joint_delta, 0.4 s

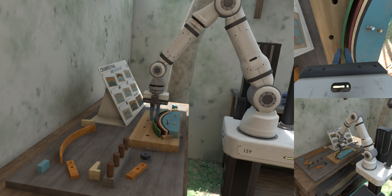R joints 85 24 120 0 35 90, 96 -444 85, 0 0 -100, -9 100 0, 12. Torso joints 469. Base. Camera 1165 -223 457, -94 -23 -25, -26 96 7

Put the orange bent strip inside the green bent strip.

R500504496500500500505 B500500500
